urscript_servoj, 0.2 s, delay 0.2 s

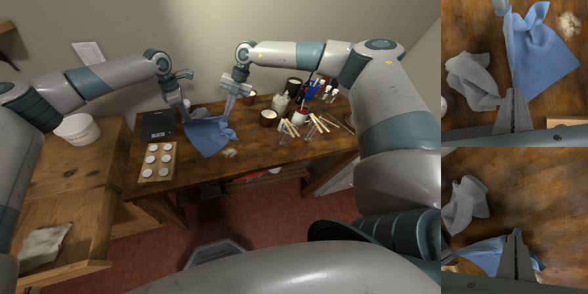R joints 99 39 -101 88 -73 73 -107, 677 -191 236, 0 26 -97, -46 -86 -23, 2. L joints 91 17 -90 80 97 -79 -28, 677 -10 232, 0 -23 -97, -100 1 0, 2. Torso joints 710. Base. Head -14 50. Camera 131 -20 677, 61 -16 -77, -25 -97 0
servoj([1.7217, 0.6791, -1.7705, 1.5316, -1.2731, 1.2751, -1.8661]) # right
rq_move(252) # right
servoj([1.5934, 0.3006, -1.5664, 1.3984, 1.6953, -1.3757, -0.4887]) # left
rq_move(251) # left
set_torso([0.710])
set_base([0.000, 0.000, 0.0000])
set_head([-0.2509, 0.8783])

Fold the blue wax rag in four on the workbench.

servoj([1.7162, 0.6593, -1.7721, 1.5187, -1.2789, 1.2808, -1.8642]) # right
rq_move(255) # right
servoj([1.5982, 0.3037, -1.5734, 1.3957, 1.6895, -1.3876, -0.4878]) # left
rq_move(255) # left
set_base([0.000, 0.000, 0.0002])
set_head([-0.2514, 0.8766])
